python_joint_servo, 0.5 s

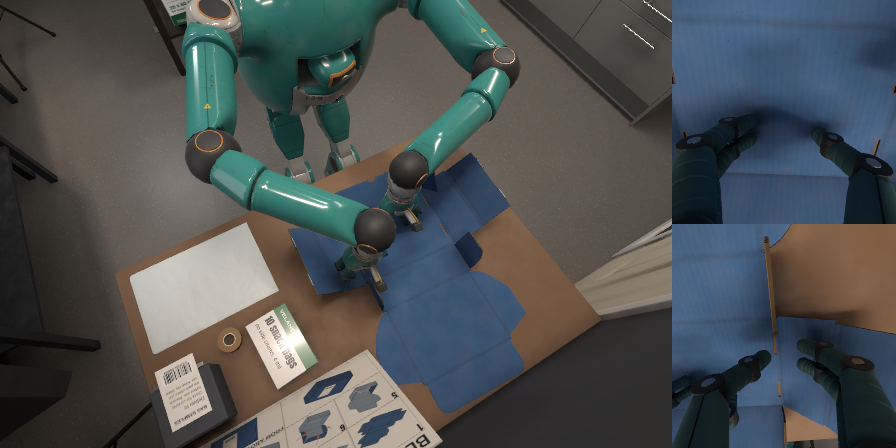R joints 109 46 -78 67 -84 88 -44, 607 -136 58, -5 0 -100, 0 -100 0, 27, tips 0 -23 145, 12 22 146, -12 22 147. L joints 107 33 -78 82 -95 84 -19, 533 -5 20, 4 1 -100, -1 -100 -1, 60, tips 0 39 146, 12 -38 147, -12 -39 146. Torso joints 399. Base. Camera 783 -288 808, -36 18 -92, 42 91 1
right.servo_j([1.902, 0.796, -1.368, 1.177, -1.470, 1.537, -0.776])
right.gripper.move(0.027)
right.move_thumb(0.000, -0.023, 0.145)
right.move_index(0.012, 0.022, 0.146)
right.move_middle(-0.012, 0.022, 0.147)
left.servo_j([1.874, 0.580, -1.354, 1.424, -1.658, 1.475, -0.326])
left.gripper.move(0.060)
left.move_thumb(0.000, 0.039, 0.146)
left.move_index(0.012, -0.038, 0.147)
left.move_middle(-0.012, -0.039, 0.146)
torso.move(0.399)
base.move(0.000, 0.000, 0.000)

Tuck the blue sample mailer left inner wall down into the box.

right.servo_j([1.931, 0.683, -1.369, 0.902, -1.538, 1.467, -0.929])
right.gripper.move(0.028)
right.move_index(0.012, 0.021, 0.146)
right.move_middle(-0.012, 0.021, 0.147)
left.servo_j([1.845, 0.577, -1.371, 1.423, -1.683, 1.437, -0.329])
left.gripper.move(0.064)
left.move_thumb(0.000, 0.044, 0.146)
left.move_middle(-0.012, -0.035, 0.149)
torso.move(0.398)
